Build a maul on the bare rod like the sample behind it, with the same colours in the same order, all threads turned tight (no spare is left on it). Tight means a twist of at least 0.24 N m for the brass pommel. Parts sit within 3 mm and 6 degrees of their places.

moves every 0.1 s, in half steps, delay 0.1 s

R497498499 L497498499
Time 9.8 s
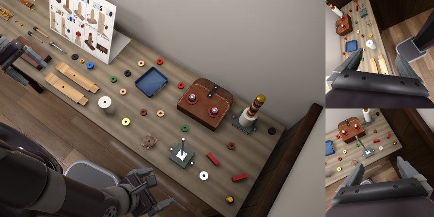C566 R490694275552580530558493419094e428587269 L376702374557574464420540455094e333597367

B501496500
B502485499
L502500499 B504472498
B507459498
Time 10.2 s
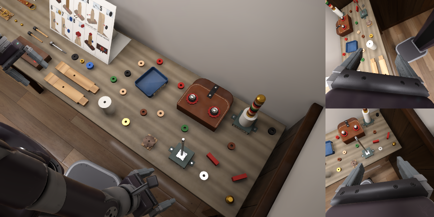C566 R492693274553580529557492419094e430587268 L378702373558573464420540455094e335597366

B509450498
B509444497
B509444497
B509447497
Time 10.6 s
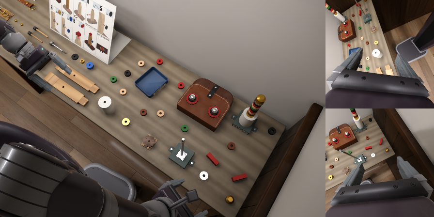C566 R513694267552580529557493418094e450588262 L399702367557574464420540456094e356597361

B507454498
B505465498
B504478499
hold
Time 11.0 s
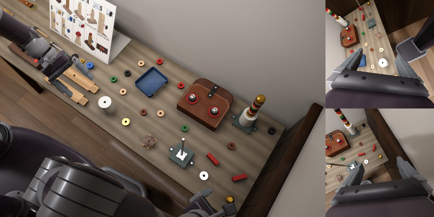C566 R534694259552580529556493418094e469587255 L421702360556574463419540456094e376597355

hold
hold
hold
hold
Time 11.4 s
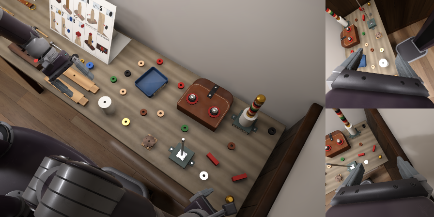C566 R533693260553580529556492418094e471587255 L420703361557574463420540456094e378597355

hold
hold
hold
hold
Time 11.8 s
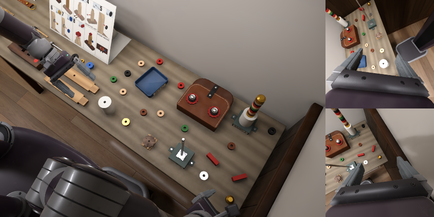C566 R535694259552580529556493418094e471587255 L422702360556574463419540456094e378597354

R496498500 L496500500
R497508499e500510500 L497508499e500510500
R499524498e500524500 L499524498e500524500
R500538500e500538500 L500538500e501538502
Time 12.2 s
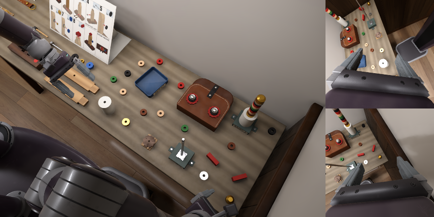C566 R534695259552580529556493418094e472588255 L421704360556574463419540456094e378598355

R498548501e505546497 L500548500e503546505
R497550499e507546497 L497550499e503548505
R497542499e502544499 L497542499e500544500
R497538499e496542502 L497538499e499542498
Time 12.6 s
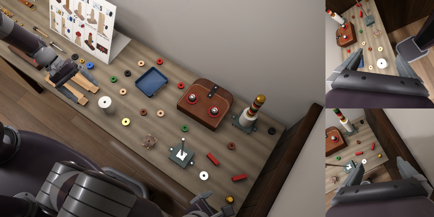C566 R534705259552580529556493418094e473598254 L421713360556574463419540457094e379608356

R497540499e498542501 L497542499e500542500
R497540499e500542500 L497542499e500542500
R498540501e500542500 L500540500e499542498
R500532500e493538503 L500532500e498536492
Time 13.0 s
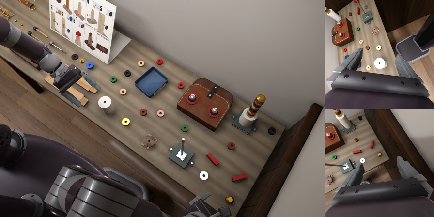C566 R534715259552580529556493418094e473607254 L421724360556574463419540456094e379617356

R499518498e491526504 L497518499e498524490
L497504499
hold
hold
